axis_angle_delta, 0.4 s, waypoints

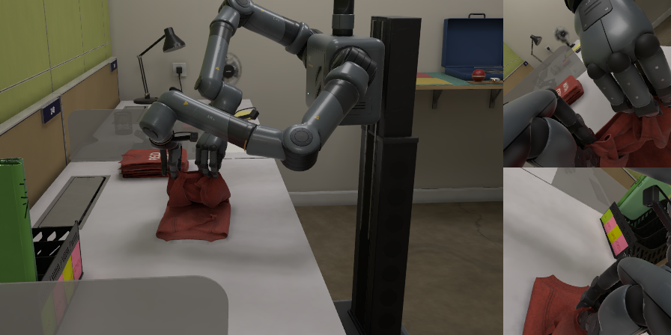R 447 165 897, 1 1 -100, 56 83 1, 0, tips 16 46 120, 24 58 125, 6 58 124, -13 52 120. L 558 158 900, -3 -18 -98, 14 97 -18, 0, tips 15 -38 123, 24 -52 125, 6 -52 124, -13 -48 121. Base. Camera 541 1663 1364, -13 -95 -29, -99 13 0

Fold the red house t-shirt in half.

right position: 0.4 3.2 -3.0; rotation: -0.82 0.57 0.04 0.3; thumb: 0.5 2.4 -1.3; index: -0.2 -2.0 -0.9; middle: 0.0 -1.0 -0.4; ring: 0.0 0.0 0.0
left position: 0.5 3.1 -3.0; rotation: -0.99 0.14 0.00 2.1; thumb: 0.6 -3.4 -1.8; index: -0.2 2.4 -1.2; middle: 0.0 1.1 -0.6; ring: 0.0 -0.1 0.0
base: 0.0 0.0 0.0
